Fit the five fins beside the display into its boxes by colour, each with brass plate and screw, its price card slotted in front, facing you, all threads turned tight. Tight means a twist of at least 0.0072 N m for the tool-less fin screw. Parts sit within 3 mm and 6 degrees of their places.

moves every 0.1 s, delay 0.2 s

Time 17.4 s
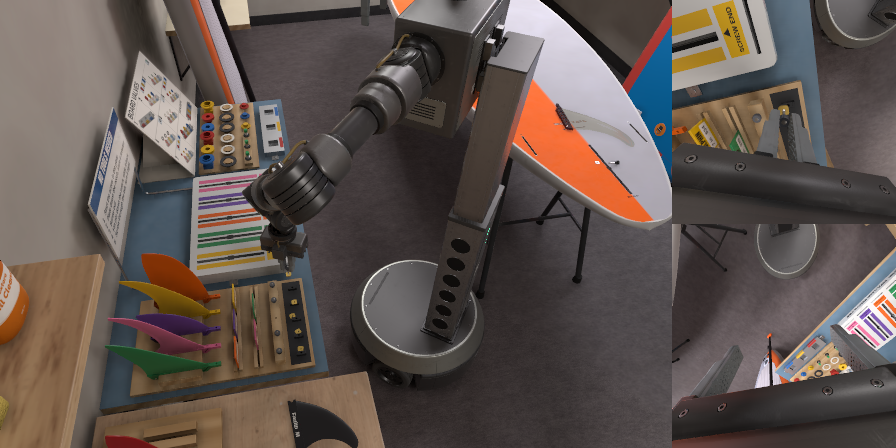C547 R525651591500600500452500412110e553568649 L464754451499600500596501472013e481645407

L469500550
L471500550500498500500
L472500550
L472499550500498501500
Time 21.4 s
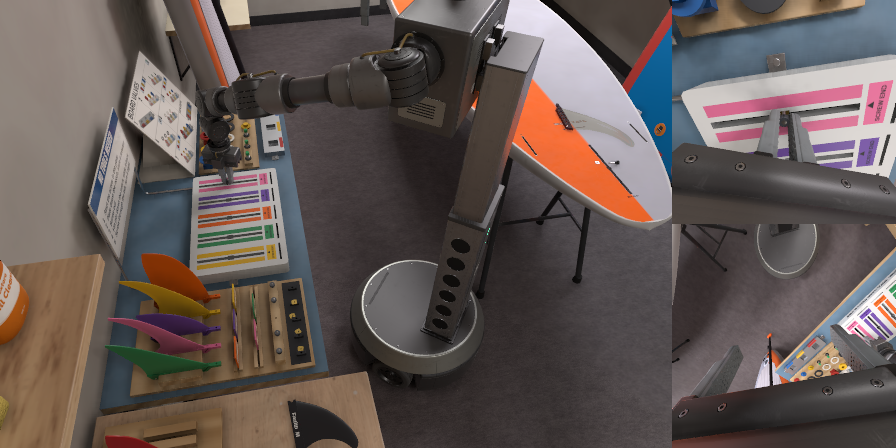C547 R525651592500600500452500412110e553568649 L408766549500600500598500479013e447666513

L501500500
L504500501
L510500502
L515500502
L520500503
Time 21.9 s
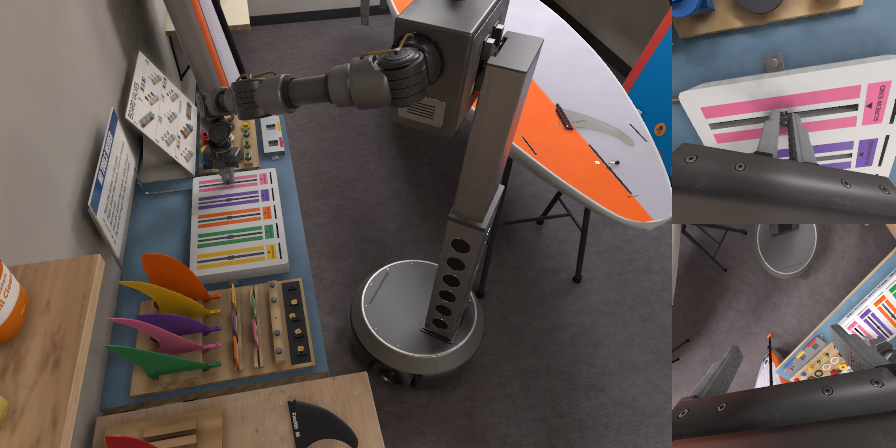C547 R525651592500600500452500412110e553568649 L409766549500600500598500479013e447666513

L525500504
L526500504
L526500504
L521500504
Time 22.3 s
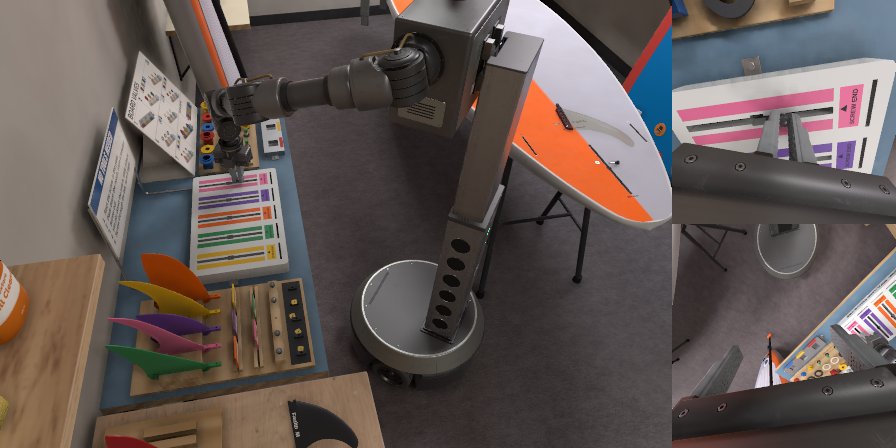C547 R525651592500600500452500412110e553568649 L418766550500600500598500479013e446665507

L517500503
L511500502
L506500501500496500500
L502500500500478500500
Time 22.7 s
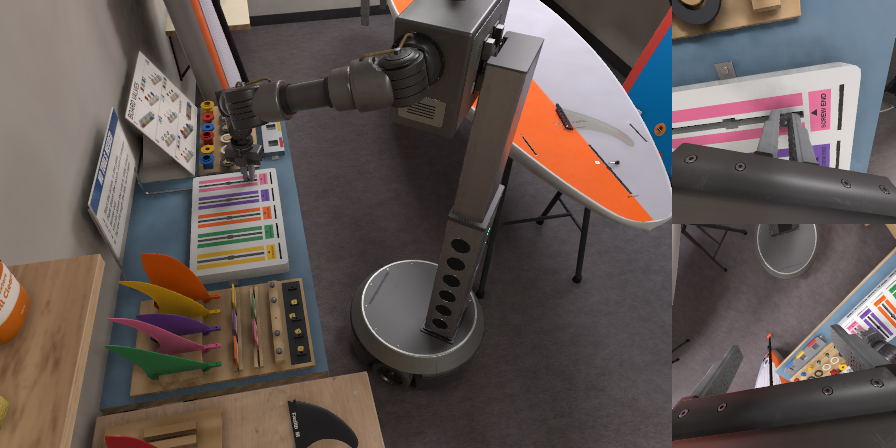C547 R525651592500600500452500412110e553568649 L426766551500600500598500479013e445666503

L500500500500459500500
L500500500500449500500
L500500499499446500500
L500500499499445500500
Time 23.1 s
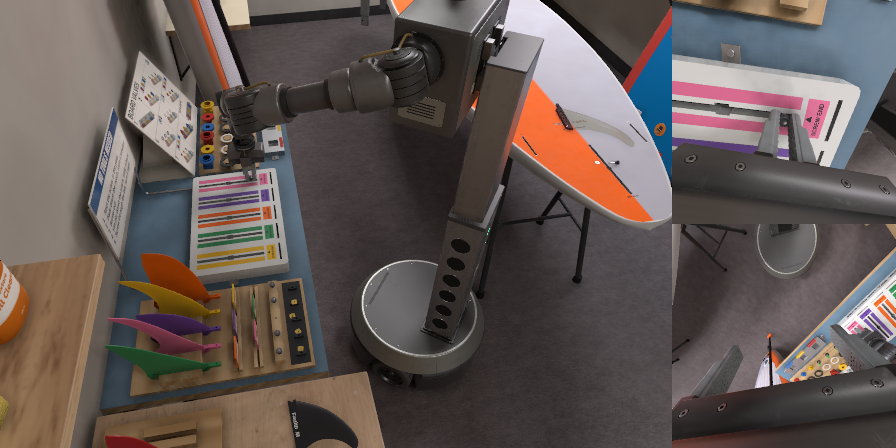C547 R525651592500600500452500412110e553568649 L426766552500600500599500516013e445668502

L500500500499445500500
L500501500500446500500
L500500500500446500500
L500500499499446500500
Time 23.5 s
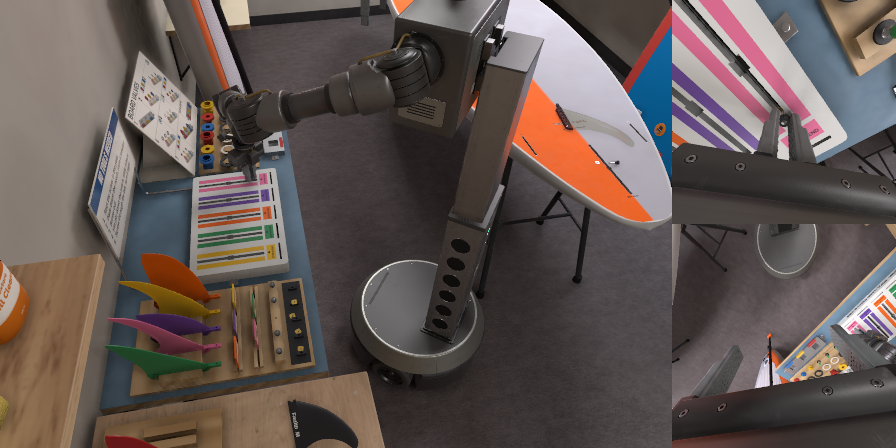C547 R525651592500600500452500412110e553568649 L426766552500600500560500580013e447672501

L500500499499446500500e501503499
L500500499499445500500
L500500499499449500500e499497500
L500499500500467500500
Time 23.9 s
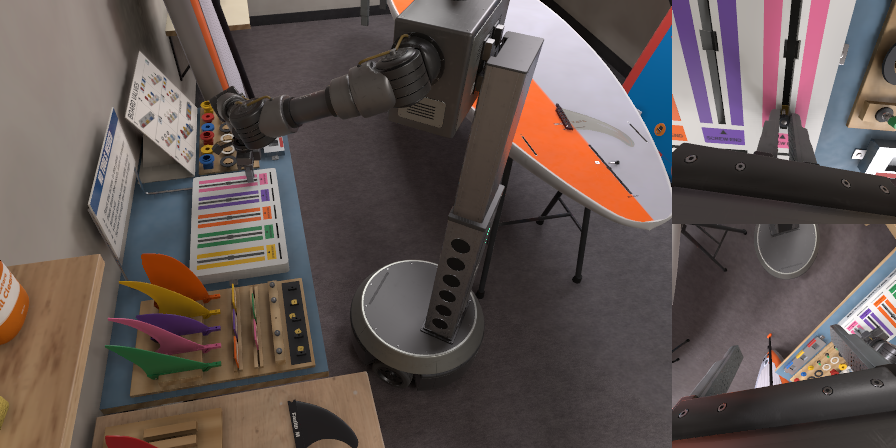C547 R525651592500600500452500412110e553568649 L426766551500600500488500599013e448676500

L500498500500486500500
L500498500500497500500
hold
hold
